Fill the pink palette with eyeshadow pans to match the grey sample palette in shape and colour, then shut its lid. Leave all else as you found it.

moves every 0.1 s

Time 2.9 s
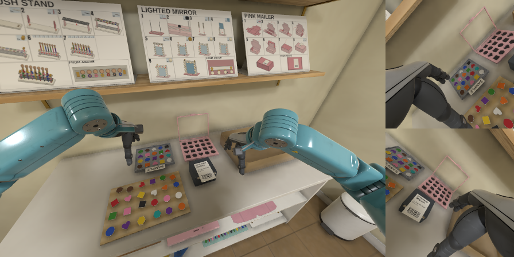C534 R539589336500600500483500599096t515488623i524605624m506606625e607571295 L448578338500600500517500401096t515512623i521394624m504394625e394559280 E490534

hold
hold
Ri501500500
Ri502500500m501500500
Rm502500500
Rm502500500
hold
Ri501500500
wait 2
B500498503
B499494511
B499489522
B498483532
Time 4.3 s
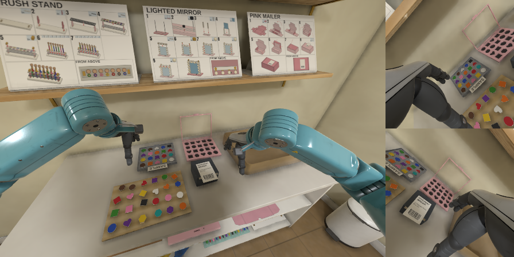C534 R539589336500600500483500599096t515488623i524605624m506606625e607571294 L449578338500600500517500401096t515512623i521394624m504394625e394559282 E490534

B498478542
B497473552
B497469560
B497465566
B498463571
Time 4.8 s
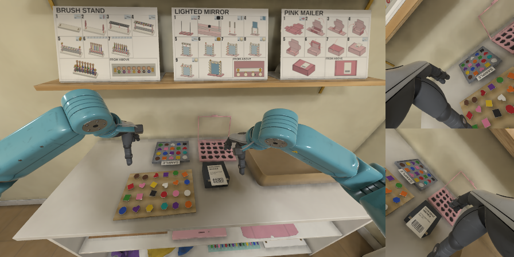C534 R539589336500600500483500599096t515488623i524605624m506606625e607571292 L449578338500600500517500401096t515512623i521394624m504394625e394560283 E490534

B498461575
B498460577
B497459578
B497460577
B497461575
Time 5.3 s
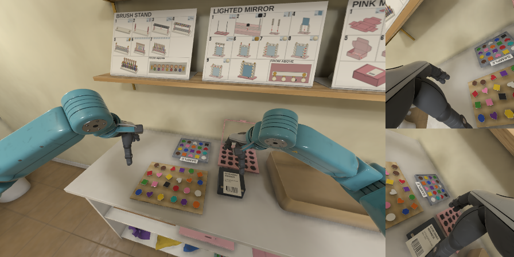C534 R539589336500600500483500599096t515488623i524605624m506606625e607571292 L448578338500600500517500401096t515512623i521394624m504394625e394560283 E490534

B498463571
B498466566
B498469559
B497473551
B498478542
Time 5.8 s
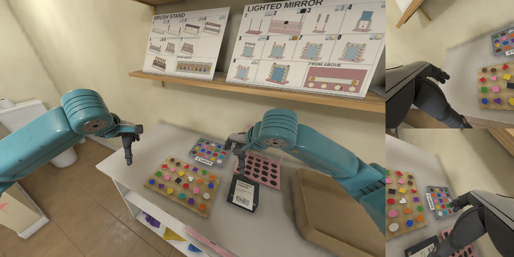C534 R538589336500600500483500599096t515488623i524605624m506606625e607571293 L448578338500600500517500401096t515512623i521394624m504394625e394560282 E490534

B498484532
B499489521
B499495511
hold
hold
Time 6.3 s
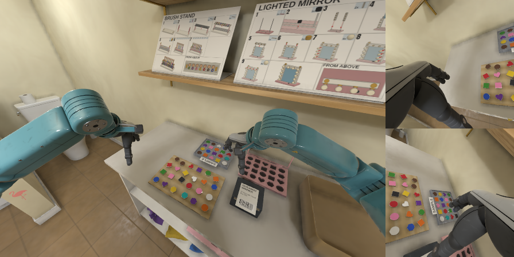C534 R539589336500600500483500599096t515488623i524605624m506606625e607571295 L448578338500600500517500401096t515512623i521394624m504394625e394560280 E490534

hold
hold
hold
hold
hold
E491503
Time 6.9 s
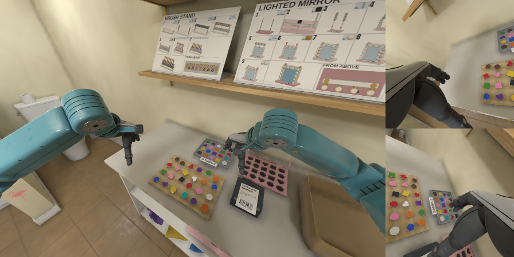C534 R538589336500600500483500599096t515488623i524605624m506606625e607571295 L448578338500600500517500401096t515512623i521394624m504394625e394559280 E490534

E470509
E450516
E444517
E459513
hold
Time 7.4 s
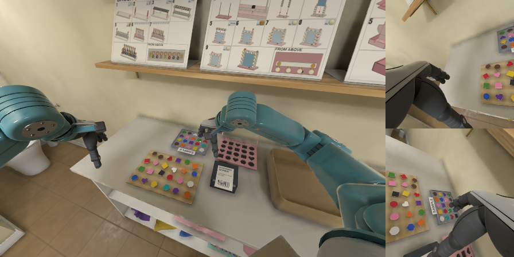C538 R514587343500600500461500592096t515488623i524605624m506606625e590570318 L426577324500600500539500408096t515512623i521394624m504394625e386558256 E477538

hold
hold
hold
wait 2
L493500493
L485500486
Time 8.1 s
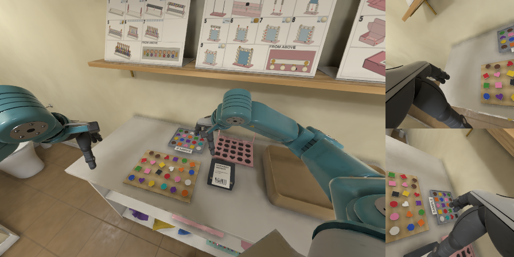C538 R512587343500600500460500592096t515488623i524605624m506606625e589570319 L424577322500600500540500408096t515512623i521394624m504394625e385558253 E476538

L475500478
L469500471
L465500467
L463500465
L462500464
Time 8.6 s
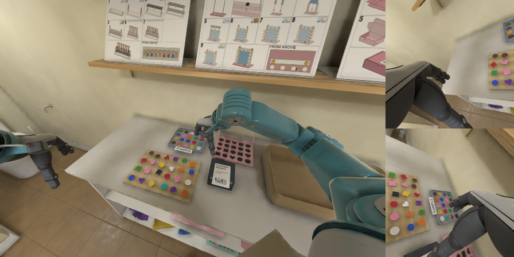C538 R512587343500600500460500592096t515488623i524605624m506606625e589570319 L407577307500600500540500408096t515512623i521394624m504394625e375559233 E476538

L462500464
L462500464
L462500465
L464500467
L468500470
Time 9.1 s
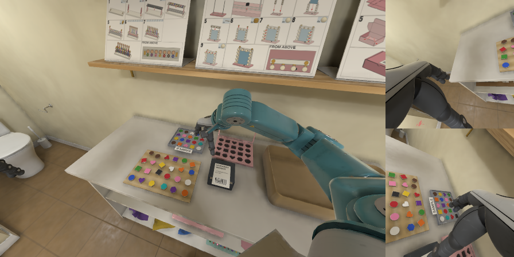C538 R512587343500600500460500592096t515488623i524605624m506606625e589570319 L389577290500600500540500408096t515512623i521394624m504394625e370552202 E476538

L475499477
L483500485
L491500493
hold
L500500500
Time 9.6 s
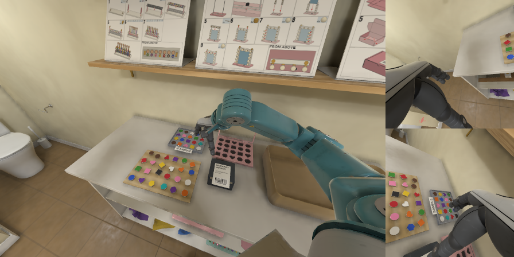C538 R512587343500600500460500592096t515488623i524605624m506606625e589570319 L379577281500600500540500408096t515512623i521394624m504394625e371546190 E476538

hold
hold
R499500499499500501500
R496500498498500503500
R493501496496501505500e500499500
R489501493494502507500e501497501
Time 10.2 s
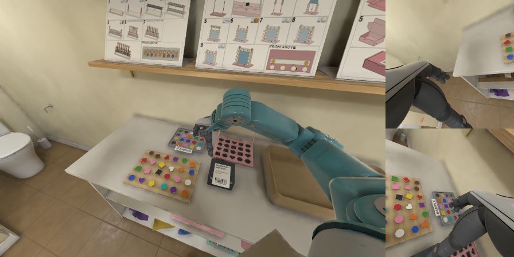C538 R511588342496600497460501592096t515488623i524605624m506606625e589570319 L379577281500600500540500408096t515512623i521394624m504394625e371546190 E476538

R485500490491502510500e502496501
R481499486488503513500e502495501
R478497483485504516500e502496500
R476494480482506518500e503496500
R474491478478507520500e503496500
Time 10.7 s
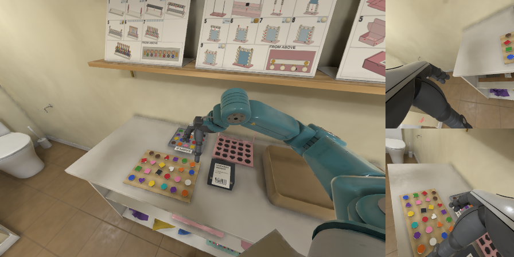C538 R498585332467590472466516593096t515488623i524605624m506606625e590568320 L379577281500600500540500408096t515512623i521394624m504394625e371546190 E476538

R473487476474509521500e503495500
R473482475469511522500e504494500
R473476475464513522500e504493500
R474471477459514522500e504493500
R476464481455516521500e504493500
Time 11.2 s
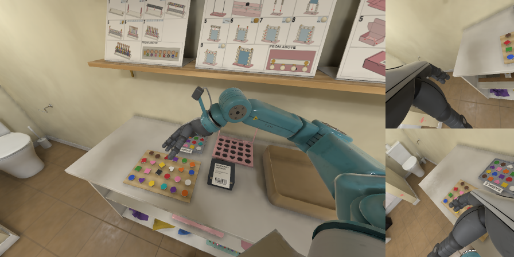C538 R482571318429539442471559575096t515488623i524605624m506606625e591564320 L379577281500600500540500408096t515512623i521394624m504394625e371546190 E476538

R479459487450518520500e504494499
R482455495445518519500e505492499
R485453504441519518500e505492499
R489452515437519516500e504492500
R494453526433518516500e505492499
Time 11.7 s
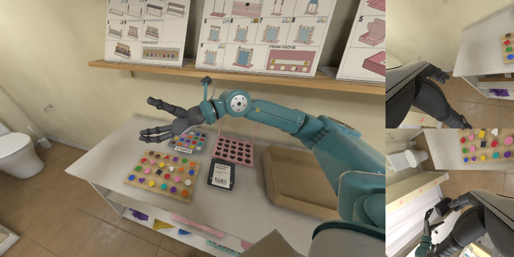C538 R473544321412460474459591500096t515488623i524605624m506606625e593560320 L379577281500600500540500408096t515512623i521394624m504394625e371546190 E476538

R499457536430518516500e505492499
R504462545427517518500e506494498
R508467550426515521500e503495499
R510474549428513523500
R510482542434511524500
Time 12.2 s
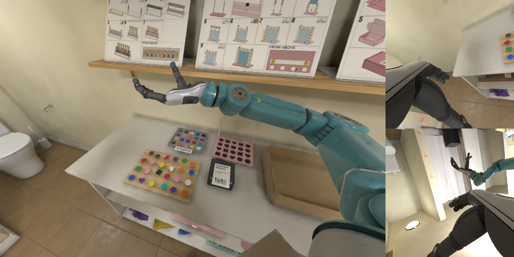C538 R476527346433453557428525435096t515488623i524605624m506606625e595557320 L379577281500600500540500408096t515512623i521394624m504394625e371546190 E476538

R508491533441509523500
R506502526446508520500e490509504
R505514522448509516500e489511504
R504525520448510512500e490509504
R503532518449511509500
